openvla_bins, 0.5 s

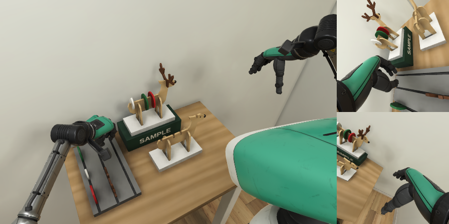R 307 -102 718, -2 73 68, -43 -62 65, 96, tips 15 -12 123, 21 106 124, 4 106 125, -13 107 122, -28 104 102. L -217 97 783, -17 53 83, -52 67 -53, 16, tips 15 -31 124, 24 -63 126, 6 -63 125, -10 -41 65, -21 -39 59. Base. Camera 730, 2 -73 -68

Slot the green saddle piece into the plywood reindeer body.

128 128 128 128 128 128 255 128 128 128 128 128 128 128 128 128 128 128 128 128 128 128 71 143 132 130 163 188 44 128 128 128 128 128 128 128 128 128 128 128 128 128 128 128 128 128 128
